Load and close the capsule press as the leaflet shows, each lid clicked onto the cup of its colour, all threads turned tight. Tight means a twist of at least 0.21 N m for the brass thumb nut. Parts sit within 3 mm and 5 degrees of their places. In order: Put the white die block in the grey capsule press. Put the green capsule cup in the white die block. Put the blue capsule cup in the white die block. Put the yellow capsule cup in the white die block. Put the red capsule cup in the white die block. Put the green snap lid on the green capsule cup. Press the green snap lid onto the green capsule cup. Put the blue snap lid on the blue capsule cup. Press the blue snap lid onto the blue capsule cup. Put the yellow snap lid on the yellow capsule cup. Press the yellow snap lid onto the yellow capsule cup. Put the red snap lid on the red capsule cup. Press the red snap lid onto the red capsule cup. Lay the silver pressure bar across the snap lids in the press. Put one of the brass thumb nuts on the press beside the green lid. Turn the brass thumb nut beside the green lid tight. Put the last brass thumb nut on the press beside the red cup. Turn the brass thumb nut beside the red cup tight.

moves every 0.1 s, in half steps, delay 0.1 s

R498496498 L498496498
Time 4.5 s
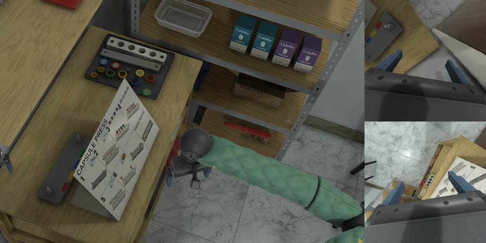C557 R537828405500600500405500469110e652788354 L380859416500600500405500469110e336812296

Re487496512
Re492482511
Re492474511
R499496496e492472511
Re492468511
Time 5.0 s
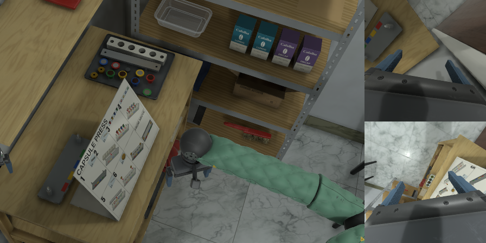C557 R537828405500600500405500469110e652782354 L380859416500600500405500469110e336812296

Re494472509
Re492472511 Le510504510
Re490472510 Le512504513
Re491472513
Re490472510 Le511504515
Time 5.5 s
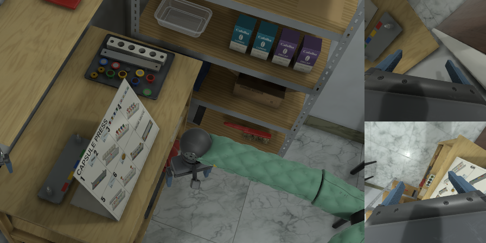C557 R537828405500600500405500469110e653773354 L380859416500600500405500469110e337812296

Re490470510 Le510502512
Re490472510
Re485468511
Re485468511
Re485472511
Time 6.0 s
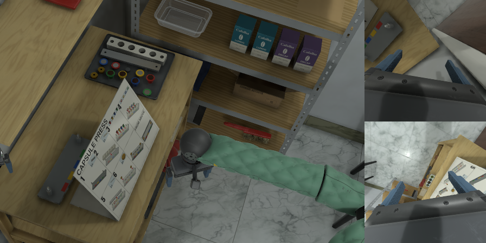C557 R537829405500600500405500469110e653764354 L380859415500600500405500469110e336813296

Re485468511
Re484464511 L501500496
Re484466511
Re484466511
hold
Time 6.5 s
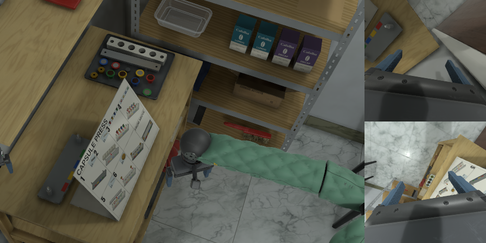C557 R537828405500600500405500469110e651754354 L380859416500600500405500469110e337812296

hold
hold
hold
B500499501
B501495503
B502491506
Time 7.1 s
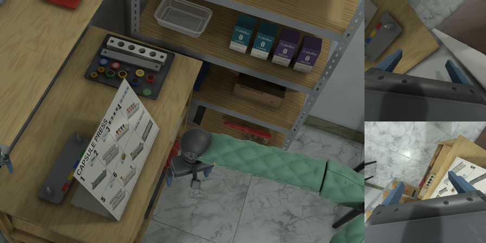C557 R537828405500600500405500468110e652754355 L380859415500600500405500468110e337812296

B502486509
B503481512
B504476515
B504471518
B505467520
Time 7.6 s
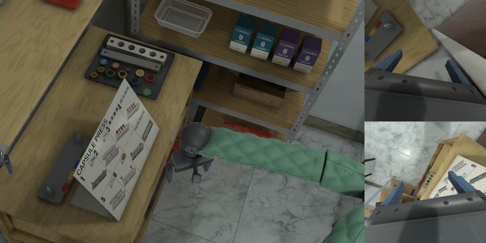C557 R537828412500600500407500464110e655754368 L381859414500600500407500464110e344812293

B506463523
B507459526
B508456528
B509452530
B509450531
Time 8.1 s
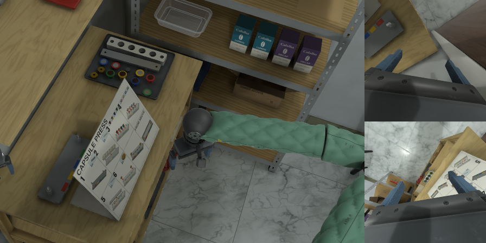C557 R538828425500600500411500455110e660754394 L382859412500600500411500455110e358812288

B509448532
B510445535
B510444536
B510443535
B511442536
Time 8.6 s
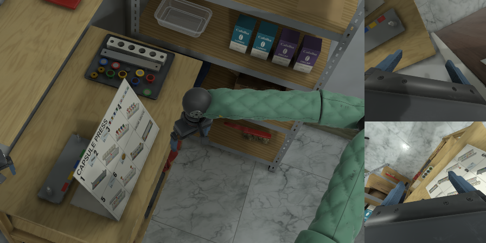C557 R538828443500600500417500444110e663754428 L385859410500600500417500444110e377812284

B511441538
B510442537
B511441537
B510444535
B510444535
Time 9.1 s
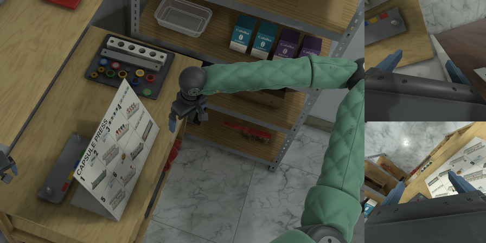C557 R535828462500600500426500433110e660754465 L388859408500600500426500433110e398812281

B510447533
B509450532
B508451531
B508453529
B508458526
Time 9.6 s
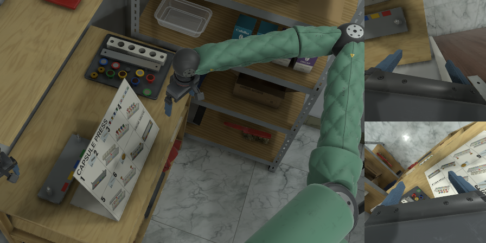C557 R529828480500600500436500423110e654754496 L391859407500600500436500424110e416812282

B507461525
B506465522
B505470519
B504474517
B503479513
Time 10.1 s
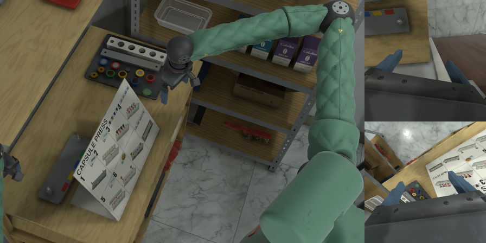C557 R525828490500600500442500419110e647754517 L392859406500600500442500419110e428812283

B503483510
B502488508
B501494504
B501496504
B504491514
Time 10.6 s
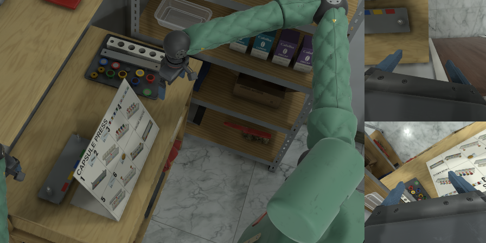C557 R523828493500600500444500417110e644754523 L393859406500600500444500417110e431812284

B510480531
B516469546
B520462556
B523459563
B523459563
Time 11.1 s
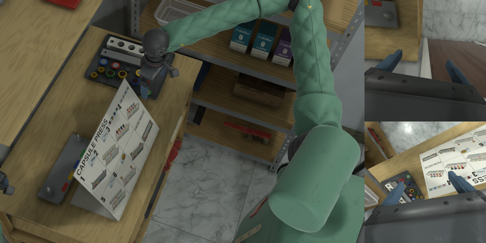C557 R499828494500600500458500409110e610754545 L385859388500600500458500409110e443812273

B520463557
B516470547
B510480531
hold
hold
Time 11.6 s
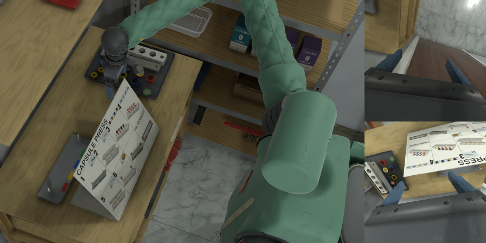C557 R474828491500600500474500404110e581753559 L379859367500600500474500404110e455812263

hold
hold
hold
hold
hold
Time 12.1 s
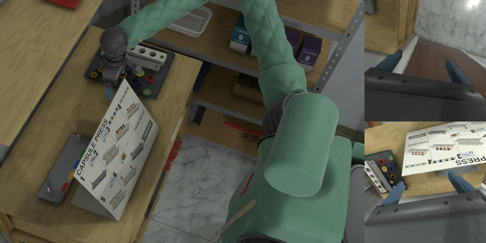C557 R475828491500600500474500404110e581754558 L380859367500600500474500404110e454812265

hold
hold
hold
R502500506500516500460
R501506519500530500460
